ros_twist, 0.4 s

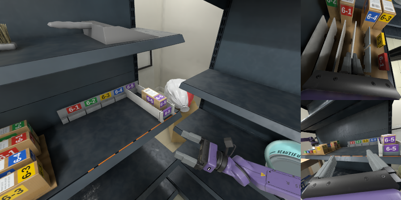R 472 -118 967, 40 90 15, 91 -41 1, 94. L 246 675 964, 45 -54 -71, -77 -64 0, 7. Base. Head 0 34. Camera 138 1 1399, 82 0 -57, 0 -100 0

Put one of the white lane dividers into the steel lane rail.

right_twist: {linear: {x: 0.000, y: 0.000, z: 0.000}, angular: {x: 0.00, y: 0.00, z: 0.00}}
right_gripper: {position: 0.094}
left_twist: {linear: {x: -0.003, y: 0.005, z: 0.143}, angular: {x: 0.00, y: 0.00, z: 0.00}}
left_gripper: {position: 0.000}
cmd_vel: {linear: {x: 0.000, y: 0.000}, angular: {z: 0.000}}
head: {pan: 0.00, tilt: 0.00}
